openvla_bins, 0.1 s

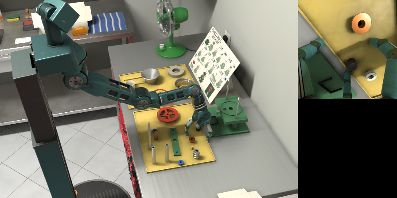R 264 173 1858, -1 77 63, -65 -49 58, 110, tips 0 -64 153, 55 32 153, -55 32 153. Base. Camera 1356, -4 -76 -64

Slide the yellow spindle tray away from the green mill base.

123 129 127 128 128 128 190 128 128 128 128 128 128 128 128 127 128 128 128
